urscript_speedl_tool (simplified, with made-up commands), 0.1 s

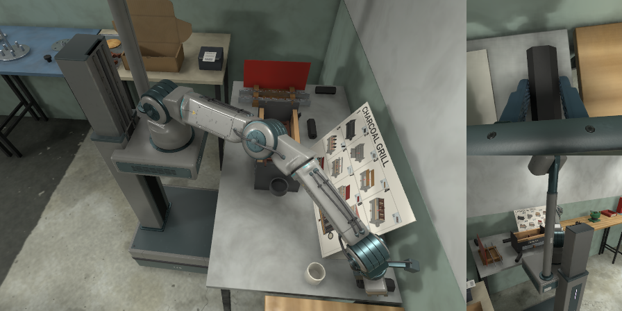R 391 825 221, 42 91 -5, -11 -1 -99, 35. Base. Camera 857, 0 77 64, 100 0 0

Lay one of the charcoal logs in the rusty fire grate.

speedl(in_tool([0.019, 0.002, -0.236, 0.00, 0.00, 0.00]), a=5)
rq_move(186)
set_base([0.000, 0.000, 0.00])
